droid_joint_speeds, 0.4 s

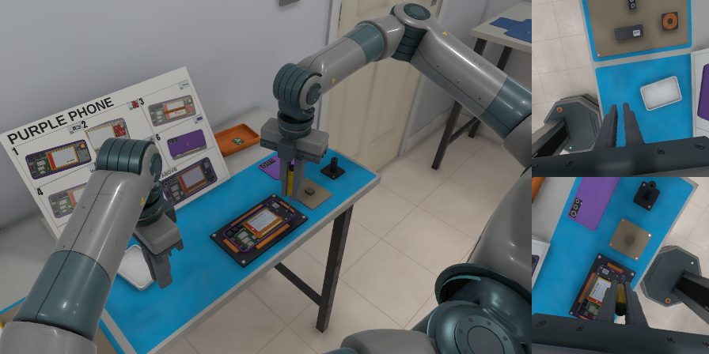R joints 106 12 -93 105 -75 86 -16, 502 41 938, 0 0 -100, -95 -32 0, 14. L joints 101 64 -87 116 -80 99 -39, 513 372 940, 0 0 -100, 100 -2 0, 13. Torso joints 580. Base. Camera 83 537 1545, 53 -53 -66, -70 -71 0

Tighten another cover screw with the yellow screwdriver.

[-0.16, -0.06, 0.17, -0.24, -0.13, 0.20, -2.10, 1.00, 0.00, 0.00, 0.00, 0.00, 0.00, 0.00, 0.00, 0.90, 0.000, 0.000, 0.000, 0.000]
